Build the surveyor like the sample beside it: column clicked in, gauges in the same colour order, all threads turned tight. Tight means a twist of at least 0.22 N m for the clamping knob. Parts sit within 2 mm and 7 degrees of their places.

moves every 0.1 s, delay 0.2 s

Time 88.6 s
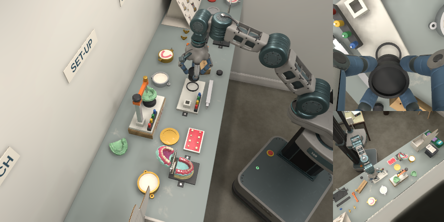C555 R531709451500600500501500600052t500465656i536500657m500536657r465500656e597652422

R501520500501500500500e501498499
R501515500e500499500
R500510498
R500506499
R500504500
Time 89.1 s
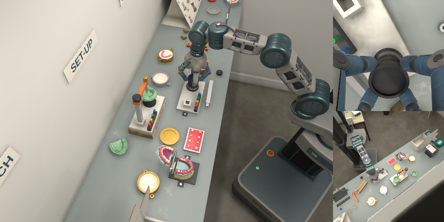C555 R531720451501600501501499600052t500465656i536500657m500536657r465500656e597651421

R501505500t500511496i479500491m501478491r520500492
Rt500504499i493500498m500492498r507500498
Rt500499500i501500500m500501500r499500500
Rt500497500i503500500m500503500r497500500
Rt500495500i504500500m500505500r495500500
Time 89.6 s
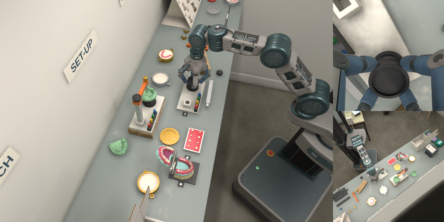C555 R531722451500600501501499600053t500464656i537500657m500537657r464500657e597651421

Rt500492501i507500500m500508500r491500500
Rr493500501
Rm500504500
hold
hold
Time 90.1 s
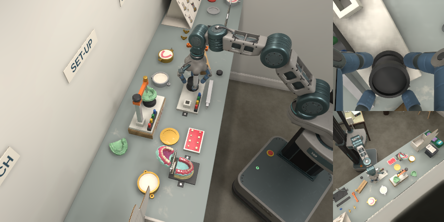C555 R532722451500600501501499600070t500456657i544500657m500545658r456500657e597651421

R500489500
R500478499t500505500i495500501m500494500r506500500
R505474495501497501500t500511500i489500501m500488500r512500500
R512478490502492503500t500511500i489500500m500488500r512500500
R522486483503484506500t500501500i497500499m500497499r504500499e541465493
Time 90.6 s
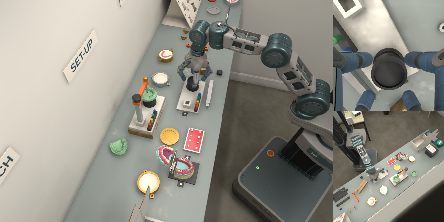C555 R532715450500600502499498600061t500460657i541500658m500540658r460500658e599649420

R531494478504477508500t500502500i497500500m500498500r503500500e554462492
R535498476503475506500t500504499i493500498m500493498r507500498
R533499475501477502500t500513496i481500494m500481494r519500494
R528501478500480499500t500501500i499500500m500499500r501500500
R524500483500483499500t500502499i497500499m500497499r503500499
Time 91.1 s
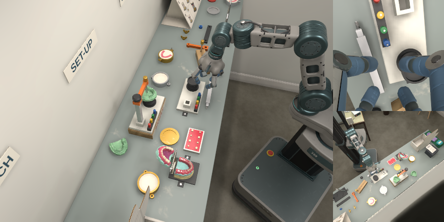C555 R547711439488599505463491592039t500470656i528500655m500528655r473500656e622633415

R515500489500489499500t500497502i506500503m500507503r492500503
hold
hold
Ri502500501
R500500500t500501500i500500501m500500501r500500501
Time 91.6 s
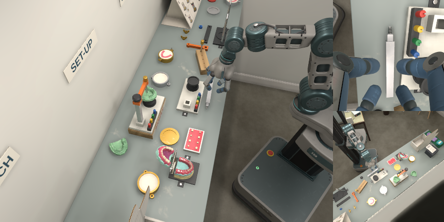C555 R553712434488599503448491585042t500469657i530500657m500531657r470500657e629630413

R499507499501500503500t500502499i496500499m500496499r504500499
R497516498501500507500t500501500i499500500m500499500r501500500
R496525497502500510500
R494531497503500512500
R495528497502500511500
